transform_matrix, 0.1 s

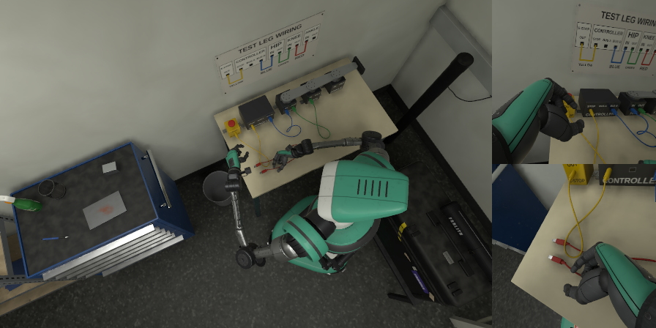R 392 9 41, -23 75 -62, 90 -8 -43, 12, tips 15 27 125, 15 66 125, 6 43 74, -10 40 66, -21 40 59. L 532 102 203, 14 -76 -64, -95 8 -31, 13, tips 15 -27 124, 15 -67 125, 6 -43 74, -10 -40 66, -22 -39 60. Base. Camera 61 390 1620, 28 -16 -95, -66 -75 -6
right matrix: 0.365 0.902 -0.231 0.392 0.659 -0.075 0.749 0.009 0.658 -0.425 -0.622 0.041; gripper: 0.012; thumb: 0.015 0.027 0.125; index: 0.015 0.066 0.125; middle: 0.006 0.043 0.074; ring: -0.010 0.040 0.066; little: -0.021 0.040 0.059
left matrix: -0.286 -0.948 0.141 0.532 -0.646 0.081 -0.759 0.102 0.708 -0.308 -0.636 0.203; gripper: 0.013; thumb: 0.015 -0.027 0.124; index: 0.015 -0.067 0.125; middle: 0.006 -0.043 0.074; ring: -0.010 -0.040 0.066; little: -0.022 -0.039 0.060
base: 0.000 0.000 0.000

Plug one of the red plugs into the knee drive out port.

right matrix: 0.310 0.937 -0.163 0.403 0.742 -0.131 0.658 0.018 0.595 -0.324 -0.735 0.035; gripper: 0.013; little: -0.021 0.040 0.060
left matrix: -0.286 -0.948 0.141 0.532 -0.646 0.082 -0.759 0.102 0.708 -0.308 -0.635 0.203; index: 0.015 -0.066 0.125; middle: 0.006 -0.044 0.074; little: -0.021 -0.039 0.060
